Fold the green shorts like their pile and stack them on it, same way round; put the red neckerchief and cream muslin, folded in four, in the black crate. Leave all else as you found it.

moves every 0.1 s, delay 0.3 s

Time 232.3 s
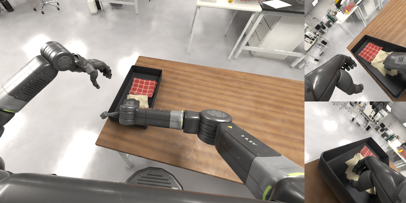C554 R472657339499600508489492599024t515527624i521566625m504567626r488567622l473569610e553600292 L444612355500600500453500412059t515491624i521416625m504416625r488415622l473413609e383583276 E506554

Rt501505500i500496500m500494499r500495500l500495500
Rt500505500
Ri500496500m500495500r500495500l500495500
Rt501506499i500496500m500496500r500495500l500494500
Rt501506499i500496500m500496500r500495500l500494500
R501501500i500496500m500495500r500495500l500494500
Rt501507499i500496500m500495500r500495500l500494500
Rt501505500i500496500m500495500r500495500l500494500
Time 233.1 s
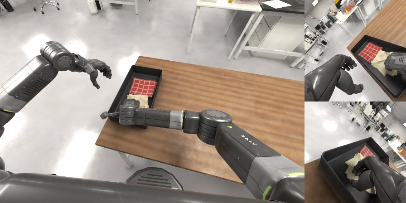C554 R472657338499600508488492599015t514529625i521561625m504559625r488560622l472561610e553600292 L444612355500600500453500412059t515491624i521416625m504416625r488415622l473413609e383583277 E506554

Rt500505500i500496500m500495500r500494500l500494500
R502501500t501506500i500496500m500495500r500494500l500494499
R502502500t501507500i500495500m500495500r500494500
Rt500507500i500495500m500495500
Rt500509499i500495499
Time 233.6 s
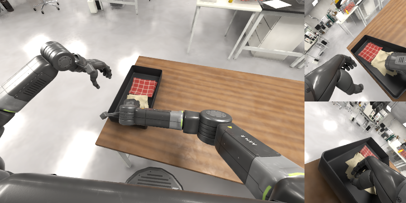C554 R472657338499600508489492599005t514533625i521555625m504553625r487552622l472553610e553600292 L444612355500600500453500412059t515491624i521416625m504416625r488415622l473413609e383583276 E506554

R502501500t500510499i500495499
Ri500499500
Rt502521492i499491496m501496497
R502502500t505537483i497482491m501492495
Rt507545474i496476487m501489493
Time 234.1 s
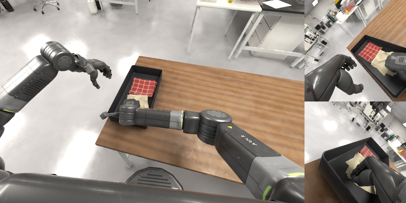C554 R472657338499600508488492599000t514539626i521549625m504547626r487547622l472549609e553600292 L444612355500600500453500412059t515491624i521416625m504416625r488415622l473413609e383583277 E506554

hold
R501501500t507539477
hold
hold
hold
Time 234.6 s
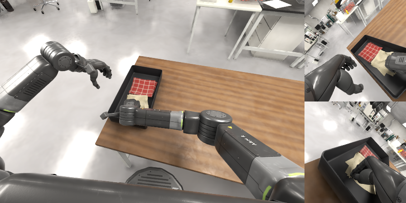C554 R472657338499600508489492599000t514548624i522549625m504546625r487547622l472549609e553600291 L444612355500600500453500412059t515491624i521416625m504416625r488415622l473413609e383583276 E506554

R501502499
hold
R501501499
hold
hold
R501502500
hold
R501501499
hold
hold
R501502499
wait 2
R501500499
R500499499
R500497500
R499494500
R499494500
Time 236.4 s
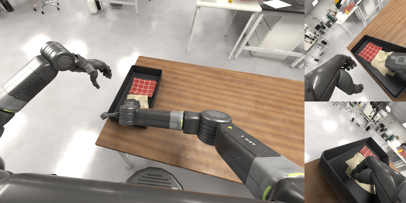C554 R472657338499600509489491599000t514549624i523549625m505546625r487547622l472549609e553600291 L444612355500600500453500412059t515491624i521416625m504416625r488415622l473413609e383583276 E506554

R497495499500502500500i495476487
R496497500500503500500
R494498501500504500500
R494499502500504500500t501494501i498501500m499504501r500504500l500504500
R494499502500504500500
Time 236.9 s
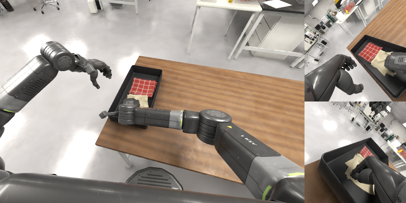C554 R471655339499600508490492599000t514549624i523549625m505547625r487547622l472549609e551599291 L444612355500600500453500412059t515491624i521416625m504416625r488415622l473413609e383583276 E506554

R495499502501504500500
R496499501t501503498i500495498m500501500
Rt501507497i500494498
Rt501505497i500495498m499501500
Rt500499499i499498499m499503501
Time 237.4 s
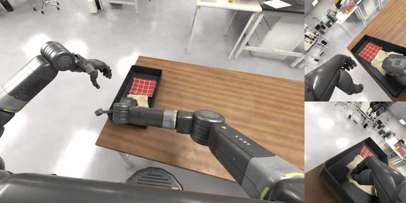C554 R468655340500600509497491600000t514545624i521553626m504548625r487550622l472552609e546599291 L444612355500600500453500412059t515491624i521416625m504416625r488415622l473413609e384583276 E506554

hold
hold
R501498499499500501500i500498500
R501498499498500501500
R501499499496499501500
